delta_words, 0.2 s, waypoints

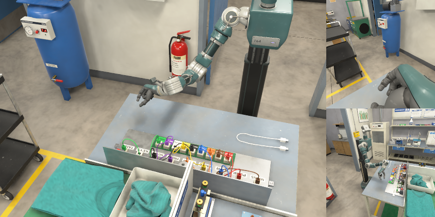R -171 1024 1158, -64 73 -24, -37 -2 93, 15, tips 15 26 124, 15 68 125, 6 44 74, -10 40 66, -21 39 59. Base. Camera 2003, -4 68 73, 100 5 0

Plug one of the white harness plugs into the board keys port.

R right 2 up 2 away 1 ccw 2 open 1t500498500i500501500m500500500r500500500l500500500 B499499501
